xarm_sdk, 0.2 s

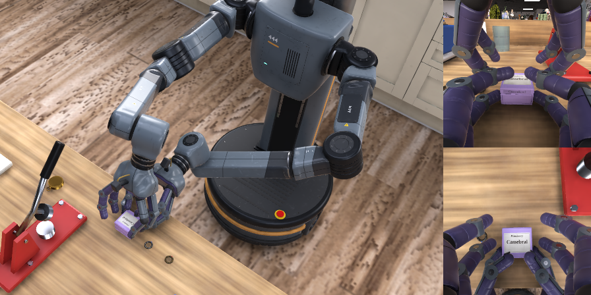R 895 -18 58, 47 0 -88, 0 -100 0, 73, tips 22 -46 176, 22 46 176, -22 46 176, -22 -46 176. L 854 -17 37, 100 1 -10, 1 -100 0, 15, tips 22 20 172, 22 -14 171, -22 -34 175, -22 34 176. Camera 1362 529 1228, -55 -32 -77, -58 81 7
right.set_servo_cartesian([895.4, -17.9, 58.4, 180.0, -28.0, 0.1])
right.set_gripper_position(410)
right.move_thumb(22.1, -46.4, 176.0)
right.move_index(22.1, 45.8, 175.9)
right.move_middle(-22.1, 45.8, 175.9)
right.move_ring(-22.1, -45.6, 176.0)
left.set_servo_cartesian([853.9, -17.2, 37.2, -179.7, -84.4, 0.2])
left.set_gripper_position(82)
left.move_thumb(22.1, 19.7, 172.1)
left.move_index(22.1, -14.1, 170.6)
left.move_middle(-22.1, -33.7, 175.5)
left.move_ring(-22.1, 34.2, 175.6)

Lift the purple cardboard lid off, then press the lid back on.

right.set_servo_cartesian([895.6, -17.9, 48.1, 180.0, -28.1, 0.1])
right.set_gripper_position(326)
right.move_thumb(22.1, -36.4, 175.0)
right.move_index(22.1, 32.8, 173.9)
right.move_middle(-22.1, 32.8, 173.9)
right.move_ring(-22.1, -32.6, 174.0)
left.set_servo_cartesian([854.0, -17.1, 37.2, -179.8, -84.4, 0.3])
left.set_gripper_position(80)
left.move_thumb(22.1, 19.3, 172.0)
left.move_index(22.1, -14.0, 170.7)
left.move_middle(-22.1, -12.8, 169.2)
left.move_ring(-22.1, 12.2, 169.2)
